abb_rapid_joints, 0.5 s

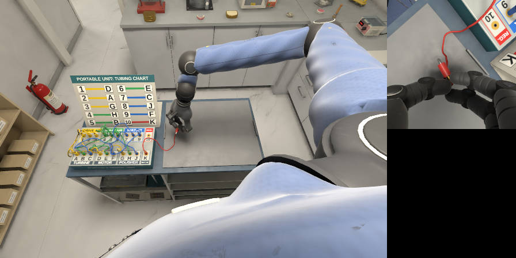R joints 68 49 -92 117 -68 -19 130, 601 -177 120, 3 19 -98, 93 36 10, 0, tips 0 -12 158, 15 6 160, -15 1 159. Torso joints 925. Base. Head -25 58. Camera 119 -37 905, 47 -22 -85, -43 -90 0
MoveAbsJ [67.6,49.0,-92.3,116.8,-67.6,-18.9,130.3], vmax, fine, tool0;
g_MoveTo 0.0;
Set_thumb [0.0,-11.7,158.0];
Set_index [15.2,6.3,159.5];
Set_middle [-15.2,0.7,159.3];
Set_torso [924.8];
Set_base [0.0,0.0,0.0];
Set_head [-25.3,58.3];

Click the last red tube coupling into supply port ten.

MoveAbsJ [66.7,51.4,-91.1,122.0,-56.9,-16.2,92.9], vmax, fine, tool0;
Set_thumb [0.0,-8.6,156.0];
Set_index [15.2,4.3,158.5];
Set_middle [-15.2,-1.3,158.3];
Set_head [-25.2,58.2];
